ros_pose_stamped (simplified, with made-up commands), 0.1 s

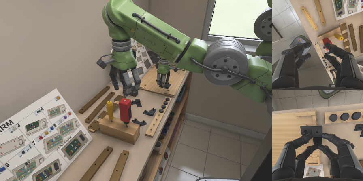R 447 -451 86, 1 0 -100, 44 90 0, 22, tips 18 -19 146, 18 19 146, -18 5 146, -18 -5 146. L 633 -19 337, 0 0 -100, 66 -75 0, 39, tips 18 27 147, 18 -27 147, -18 -27 147, -18 27 147. Base. Camera 562 492 676, 5 -83 -56, -100 -4 -3
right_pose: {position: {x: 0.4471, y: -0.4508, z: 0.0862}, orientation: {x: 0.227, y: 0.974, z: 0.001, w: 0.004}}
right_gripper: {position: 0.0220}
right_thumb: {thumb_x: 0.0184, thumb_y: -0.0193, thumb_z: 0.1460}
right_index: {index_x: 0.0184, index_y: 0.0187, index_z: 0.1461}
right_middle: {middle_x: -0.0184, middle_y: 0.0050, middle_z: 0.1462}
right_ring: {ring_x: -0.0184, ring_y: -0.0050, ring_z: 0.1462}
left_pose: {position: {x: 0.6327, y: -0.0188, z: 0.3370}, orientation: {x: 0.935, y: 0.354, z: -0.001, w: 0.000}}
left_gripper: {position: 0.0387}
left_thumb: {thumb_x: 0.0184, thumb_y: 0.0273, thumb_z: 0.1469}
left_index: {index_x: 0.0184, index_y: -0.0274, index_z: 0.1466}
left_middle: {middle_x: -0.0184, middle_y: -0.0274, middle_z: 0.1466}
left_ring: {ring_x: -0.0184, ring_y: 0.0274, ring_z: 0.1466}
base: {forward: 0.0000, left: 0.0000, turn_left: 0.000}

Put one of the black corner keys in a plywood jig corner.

right_pose: {position: {x: 0.4154, y: -0.4628, z: 0.0782}, orientation: {x: 0.206, y: 0.979, z: -0.002, w: 0.000}}
right_gripper: {position: 0.0074}
right_thumb: {thumb_x: 0.0184, thumb_y: -0.0014, thumb_z: 0.1390}
right_index: {index_x: 0.0184, index_y: -0.0073, index_z: 0.1342}
right_middle: {middle_x: -0.0184, middle_y: -0.0210, middle_z: 0.1312}
right_ring: {ring_x: -0.0184, ring_y: 0.0210, ring_z: 0.1312}
left_pose: {position: {x: 0.6332, y: -0.0186, z: 0.3366}, orientation: {x: 0.935, y: 0.354, z: -0.001, w: 0.000}}
left_gripper: {position: 0.0390}
left_index: {index_x: 0.0184, index_y: -0.0279, index_z: 0.1470}
left_middle: {middle_x: -0.0184, middle_y: -0.0279, middle_z: 0.1470}
left_ring: {ring_x: -0.0184, ring_y: 0.0279, ring_z: 0.1470}
base: {forward: 0.0001, left: -0.0001, turn_left: 0.000}
